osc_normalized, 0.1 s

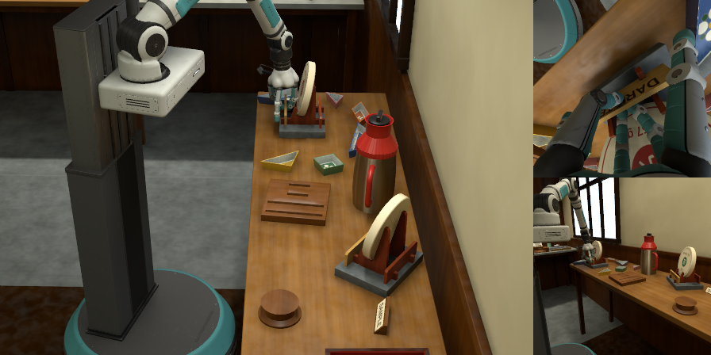R 349 500 895, 9 3 -100, 96 27 9, 4, tips 0 -9 146, 100 -33 140, 6 8 146, -6 8 146, -90 -29 145. Base. Camera 1030 -1962 2203, -25 81 -53, 96 29 0

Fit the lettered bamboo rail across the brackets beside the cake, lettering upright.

[-0.002, 0.005, -0.015, 0.000, 0.000, 0.000, 0.89, 0.000, 0.000, 0.000, 0.000, 0.000, 0.000, 0.000, 0.000, 0.000, 0.000, 0.000, 0.000, 0.000, 0.000, 0.000, 0.000, 0.000, 0.000]
